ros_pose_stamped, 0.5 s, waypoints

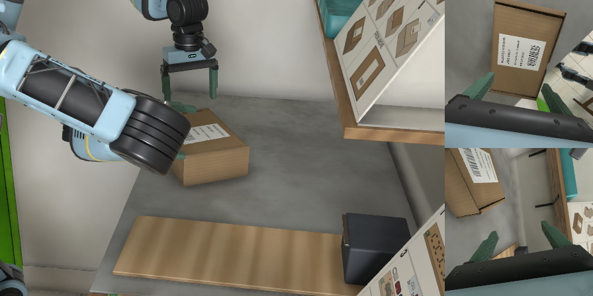R 444 -159 154, 98 2 -21, 21 1 98, 90. L 522 41 148, 5 -1 -100, -100 -1 -5, 100. Base. Camera 78 -1292 694, 33 84 -43, 94 -35 4
right_pose: {position: {x: 0.4441, y: -0.1586, z: 0.1542}, orientation: {x: 0.543, y: 0.555, z: 0.449, w: 0.442}}
right_gripper: {position: 0.0903}
left_pose: {position: {x: 0.5225, y: 0.0405, z: 0.1485}, orientation: {x: -0.709, y: 0.704, z: -0.023, w: 0.016}}
left_gripper: {position: 0.0996}
base: {forward: 0.0000, left: 0.0000, turn_left: 0.000}

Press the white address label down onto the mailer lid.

right_pose: {position: {x: 0.4438, y: -0.1591, z: 0.1524}, orientation: {x: 0.544, y: 0.555, z: 0.448, w: 0.442}}
left_pose: {position: {x: 0.5027, y: 0.1054, z: 0.2004}, orientation: {x: -0.708, y: 0.703, z: -0.048, w: 0.045}}
